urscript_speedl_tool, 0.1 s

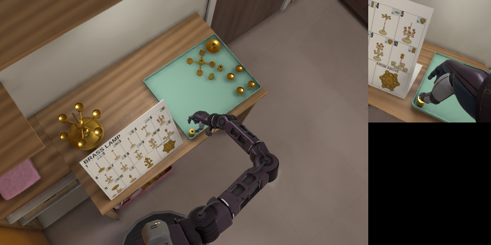R 138 1559 495, -35 90 -25, -58 0 81, 24, tips 13 14 104, 13 64 105, 5 37 62, -8 34 56, -18 33 50. Base. Camera 1688, 6 95 31, 100 -6 0

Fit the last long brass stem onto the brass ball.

speedl(in_tool([-0.022, 0.002, 0.028, -0.03, -0.01, 0.03]), a=5)
rq_move(179)
set_thumb([0.000, 0.000, 0.000])
set_index([0.000, 0.000, 0.000])
set_middle([0.000, 0.000, 0.000])
set_ring([0.000, 0.000, 0.000])
set_little([0.000, 0.000, 0.000])
set_base([0.000, 0.000, 0.00])
